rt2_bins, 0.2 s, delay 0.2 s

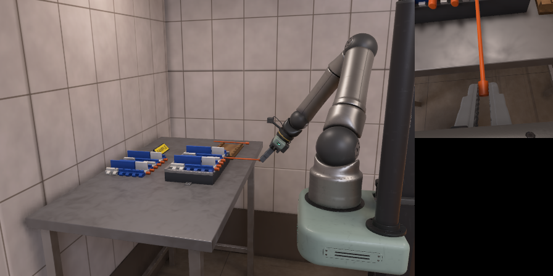R 288 -420 55, 64 -2 -77, -4 -100 0, 12. Base. Camera 149 1017 507, 25 -94 -24, -97 -25 -2

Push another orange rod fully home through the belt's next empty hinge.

0 152 127 128 128 128 128 254 128 128 128
